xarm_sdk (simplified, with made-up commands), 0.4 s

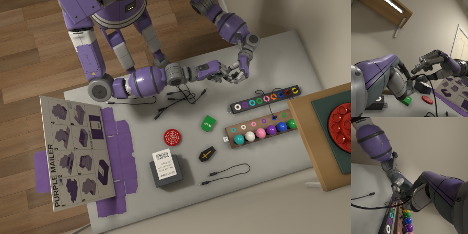R 492 153 168, 57 46 -68, -1 83 55, 12, tips 15 27 125, 15 66 125, 6 44 74, -10 40 66. L 507 162 144, 0 -96 -29, -82 17 -55, 0, tips 18 -36 107, 19 -56 108, 7 -45 63, -10 -43 56. Base. Camera 711 -257 1181, -19 14 -97, 58 81 1
right.set_servo_cartesian([492.3, 153.4, 167.8, 140.9, 29.0, 159.3])
right.set_gripper_position(108)
right.move_thumb(14.7, 27.5, 124.6)
right.move_index(15.2, 65.7, 125.3)
right.move_middle(6.2, 43.6, 74.2)
right.move_ring(-10.0, 40.0, 66.4)
left.set_servo_cartesian([507.0, 161.9, 144.4, -117.8, -51.3, -157.5])
left.set_gripper_position(0)
left.move_thumb(17.9, -35.6, 106.7)
left.move_index(18.7, -55.6, 107.8)
left.move_middle(6.8, -44.7, 63.2)
left.move_ring(-9.8, -43.3, 55.8)
base.move(0.0, 0.0, 0.0)

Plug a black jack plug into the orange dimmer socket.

right.set_servo_cartesian([492.0, 159.3, 159.0, 140.3, 28.1, 158.8])
right.move_thumb(14.3, 28.0, 124.0)
right.move_index(14.7, 65.8, 125.4)
right.move_middle(6.1, 43.5, 73.9)
right.move_ring(-10.2, 40.0, 66.7)
left.set_servo_cartesian([506.8, 162.2, 144.5, -117.7, -51.3, -157.6])
left.set_gripper_position(2)
left.move_thumb(18.5, -44.6, 102.7)
left.move_index(20.6, -45.7, 100.9)
left.move_ring(-9.9, -43.4, 55.7)
base.move(0.1, 0.1, 0.0)
